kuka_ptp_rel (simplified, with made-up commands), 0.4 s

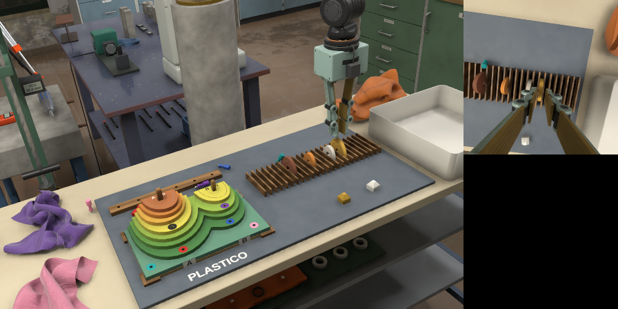R joints 2 44 119 1 17 20, 690 -20 106, 0 0 -100, -39 -92 0, 20. Torso joints 240. Camera 116 1029 751, 59 -62 -52, -75 -65 -9

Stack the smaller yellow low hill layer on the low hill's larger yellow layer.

PTP_REL {A1 -0.02, A2 0.74, A3 -0.19, A4 -0.04, A5 -0.55, A6 0.06}
